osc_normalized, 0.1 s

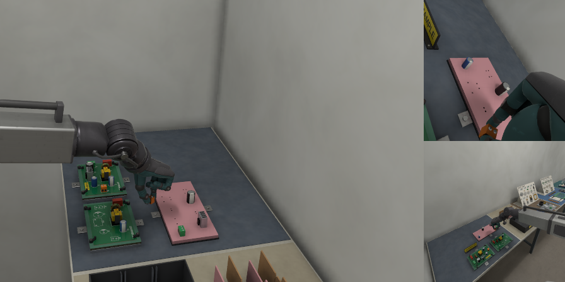R 762 164 85, 0 -1 -100, 82 57 0, 0, tips 15 36 121, 17 58 122, 7 32 70, -8 29 65, -17 31 57. Base. Camera 564 -830 758, 29 84 -45, 95 -29 8

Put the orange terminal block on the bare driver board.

[-0.092, -0.057, 0.001, 0.001, 0.003, 0.228, 1.00, 0.000, 0.000, 0.000, 0.000, 0.000, 0.000, 0.000, 0.000, 0.000, 0.000, 0.000, 0.000, 0.000, 0.000, 0.000, 0.000, 0.000, 0.000]
